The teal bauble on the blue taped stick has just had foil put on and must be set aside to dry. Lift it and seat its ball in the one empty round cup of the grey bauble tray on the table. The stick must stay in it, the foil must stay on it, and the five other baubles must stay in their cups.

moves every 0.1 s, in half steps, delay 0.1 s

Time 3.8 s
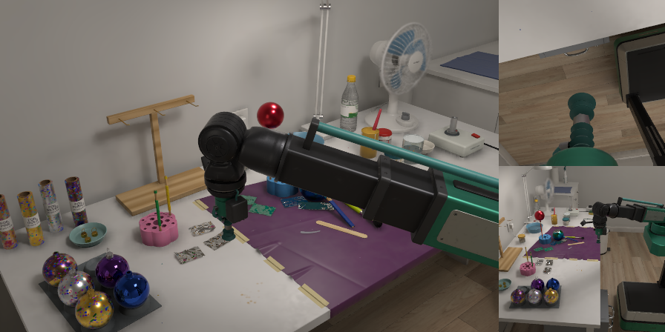C528 R487634434500600500581500558040e510593429

hold
R505500508
R511500521
R518500536502500501500
R527502553503500502500
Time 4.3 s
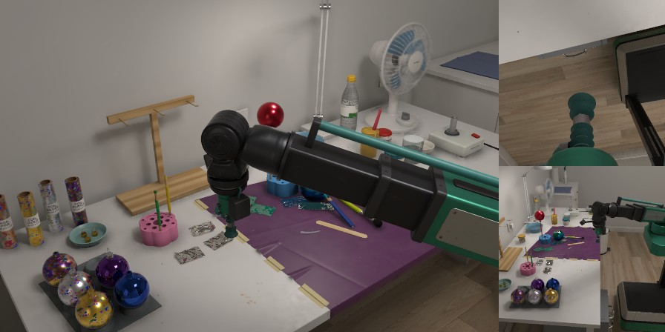C528 R489634438500600500581500559040e513593433

R537502571507502504500
R546504583510502506500
R551508591514502508500
R553510594517502510500
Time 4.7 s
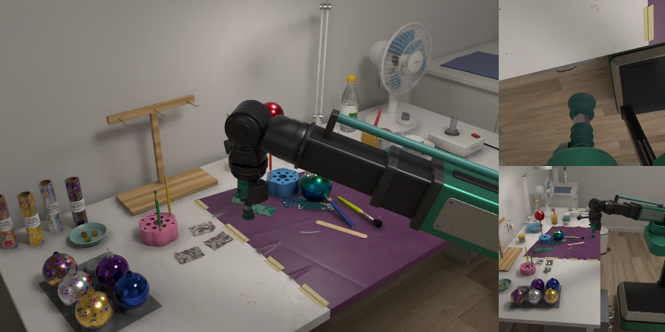C528 R498636456495600507582500557040e523594444

R555512595519502511500
R555512595519502511500
R554514590517502510500
R556518594517504510500
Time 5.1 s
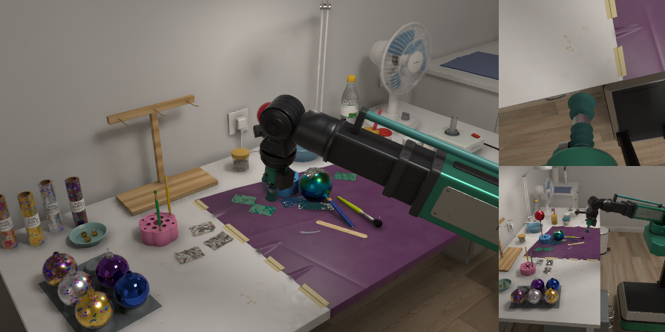C528 R510638476487597520583499556040e538598455

R558520595519504511500
R556520594519502511500
R555520588519502511500
R556524589518504513500
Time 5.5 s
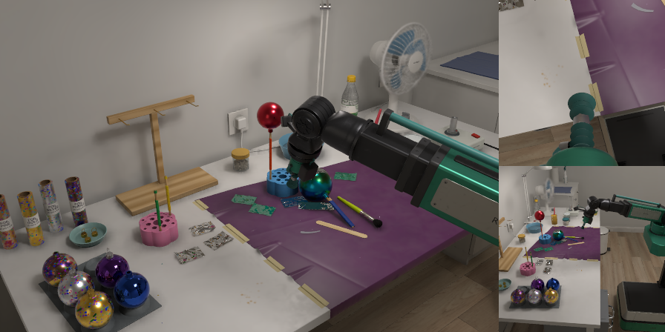C528 R524643498479591535584499554040e552604466

R556526589516504512500
R554528590517502510500
R552530589517502510500
R554532590519504511500
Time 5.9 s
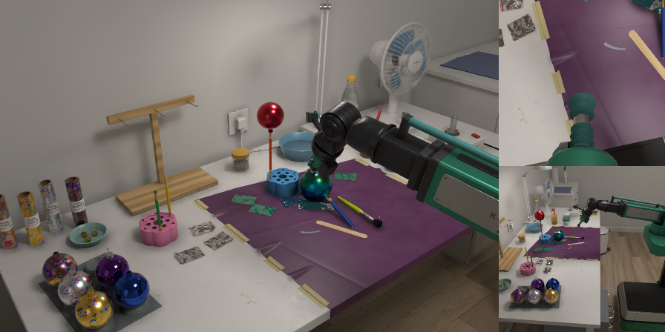C528 R536650518472584546585500552040e565612477

R552536589519504511500
R550538588519502511500
R548540589517502510500
R545544589515504509500
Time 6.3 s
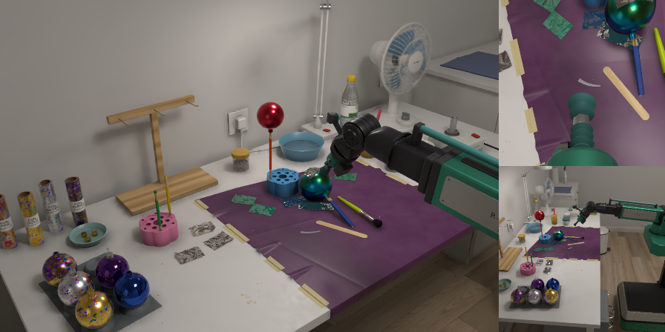C528 R546658537467575557586500550040e576622488

R539548591514504508500
R534552588510502506500
R525552580507500504500
R515548569
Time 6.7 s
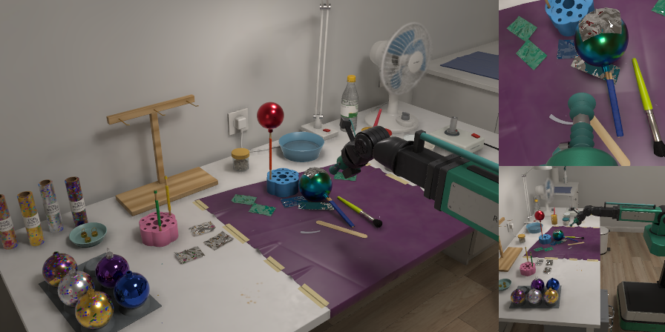C528 R552668553464570562587500550040e583634502

R504542556
R497534540
R494528529
R494520518
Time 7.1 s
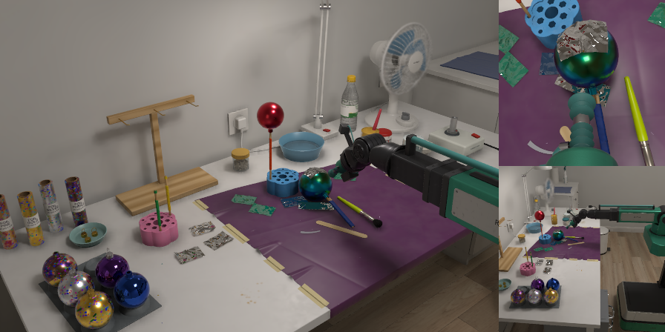C528 R552676563464569562587500550040e582641511

R497510510
R498502503
hold
hold
R499502502500500500460
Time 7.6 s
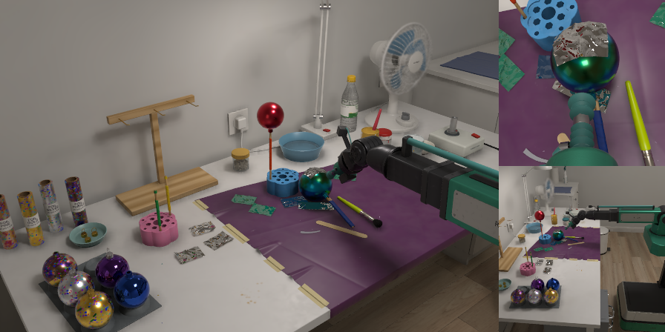C528 R552677564464569562587500550040e581642512

R498506508
R494514518
R489524526
R487530530
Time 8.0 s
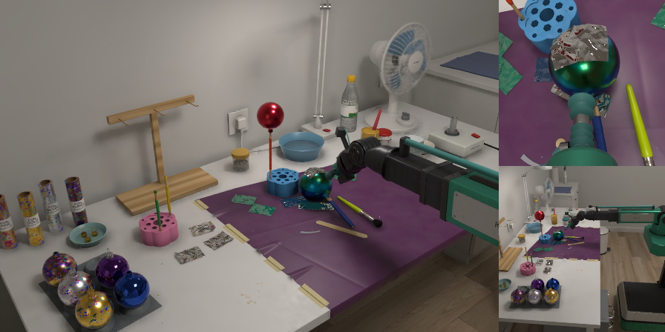C528 R550681568464569562587500550000e580644516

R486526527
R489518519
R493514512
R495510509
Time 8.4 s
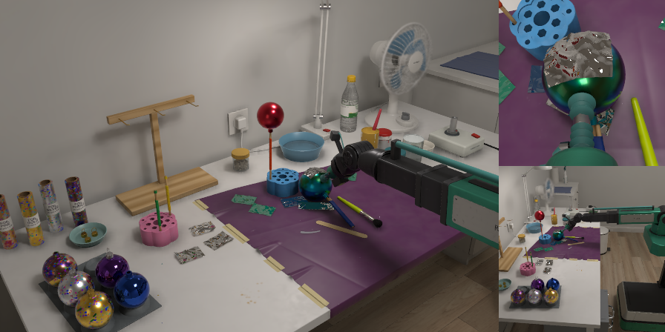C528 R548685572464569562587500550000e578648520

R497506505
R498504503
hold
hold
R499490502
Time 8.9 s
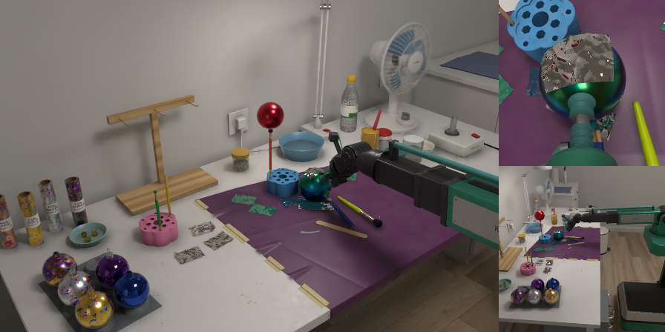C528 R548685573464569562587500550000e577649521

R500474500
R498452496
R492434493
R485418486500496500500
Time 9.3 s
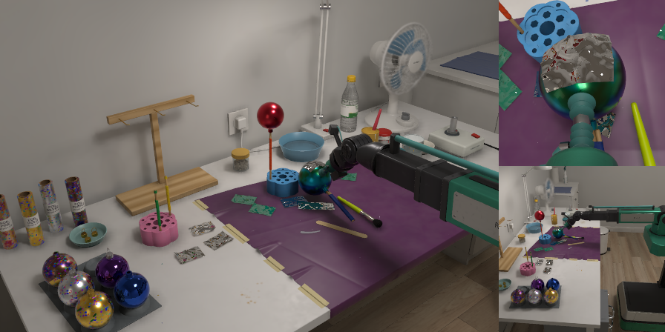C528 R547674572464570562587500550000e576641520

R477406480500492500500
R468402472500488500500
R458410466502484501500
R446418458502480501500
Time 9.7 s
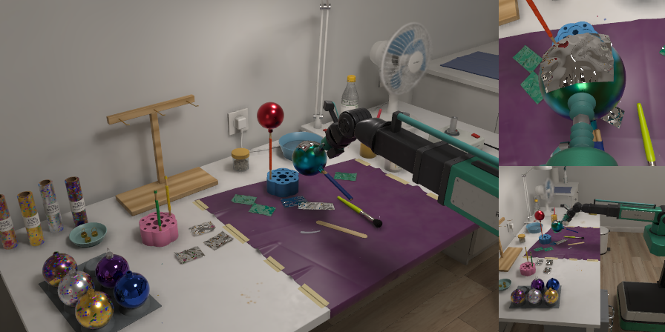C528 R540656566459570559582500557000e573624516

R439426454500480500500
R431432452500478500500
R425440451500478500500
R420450450500478500500
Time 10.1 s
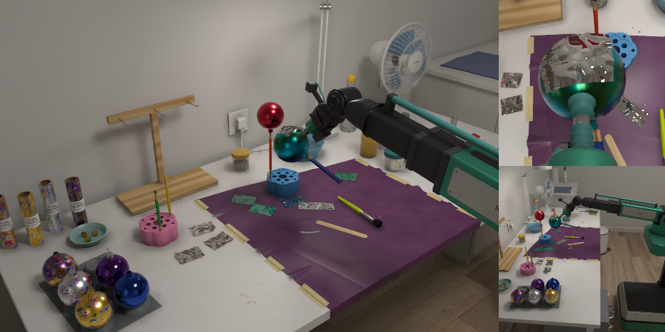C528 R524640555450570551571500570000e564611511

R416456450501478503500
R414464449501480503500
R413468451500480500500
R408474450500478500500
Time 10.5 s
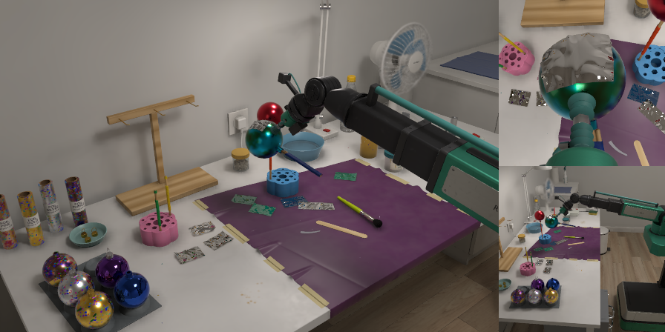C528 R507633545443569544561500579000e551604505

R407480452499478502500
R407484452500480500500
R406486454500480500500
R404492455500478500500
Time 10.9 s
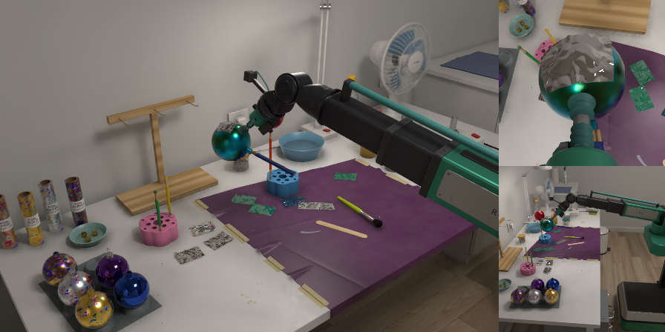C528 R487629535437569535548500588000e535601501

R401496455499478502500
R401500455499478502500
R402504458500480500500
R402508461500480500500
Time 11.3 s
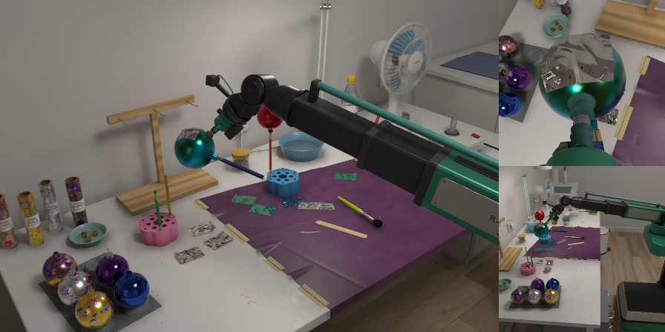C528 R463629524432569523532500595000e518600498

R402514461502478501500
R403520464499478502500
R405524465499480502500
R401530467500480500500
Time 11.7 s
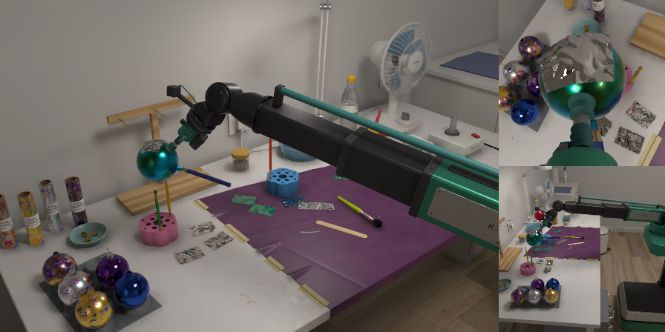C528 R444633517429569513518500598000e499604497

R404536469500480500500
R408546471500480500500
R413554474500480500500
R417566479499480502500
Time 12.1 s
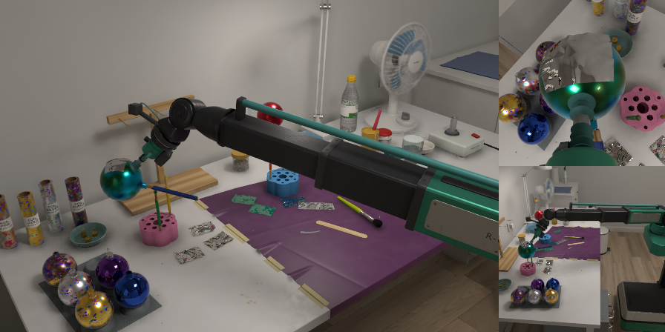C528 R424643511428569503503500600000e481612497

R427572482499482502500
R440586488500484500500
R451590489500488500500
R465586493500492500500
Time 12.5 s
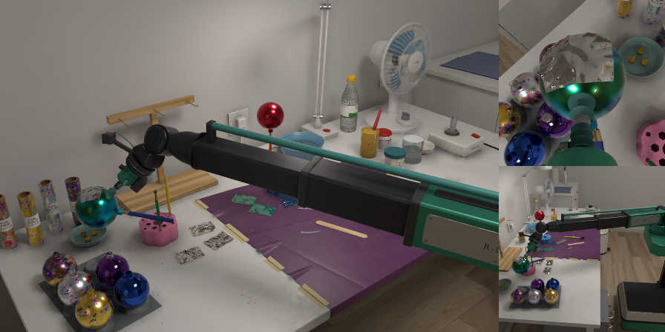C528 R410663507427568493491500600000e468628498

R480576495
R490562497
R496548500
R499534502
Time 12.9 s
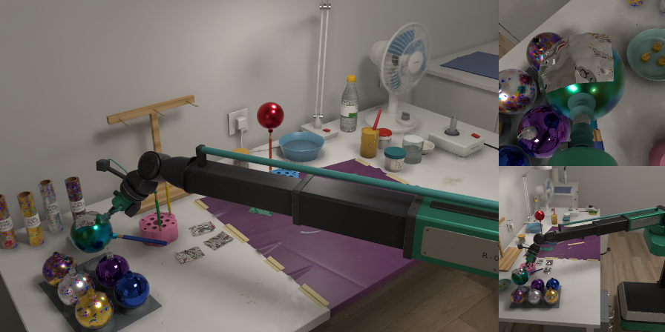C528 R408675507428569493490500600000e464640498

R500524500
R500512500
hold
hold
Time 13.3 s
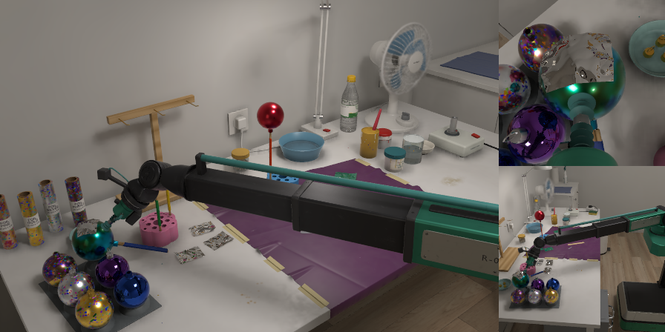C528 R407677507428569493490500600000e464643498

hold
R501504498
R499508497
R499510495
R499510495
R500512496
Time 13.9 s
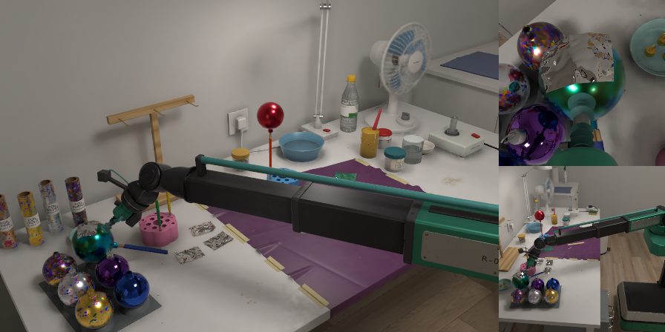C528 R407679506428569493490500600000e464645497

R501512498
R500512500
R500510500
R500508500
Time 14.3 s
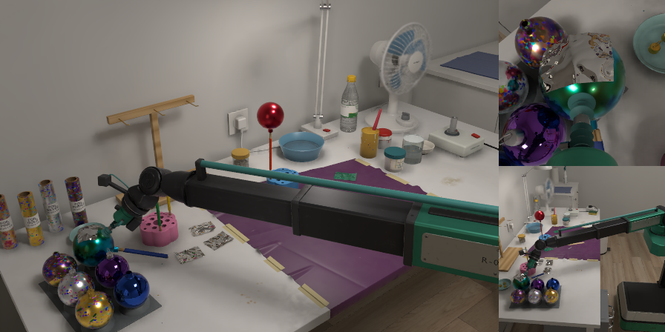C528 R407682506428569493490500600000e464647497

R500508500
R500508500
R500506500
R500506500
